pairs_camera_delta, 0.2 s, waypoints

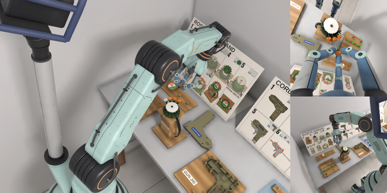R 147 -50 1234, -46 69 56, -52 -72 47, 14, tips 0 -16 146, 12 7 146, -13 7 146. Base. Camera 1959, 0 -65 -76

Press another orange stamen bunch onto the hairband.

position x=+26 y=+31 z=-22 rotation rx=-3.0 ry=-2.4 rz=+3.4 grip=-14 thumb thumb_x=+0 thumb_y=+2 thumb_z=-1 index index_x=-3 index_y=-2 index_z=-2 middle middle_x=+3 middle_y=-2 middle_z=-1
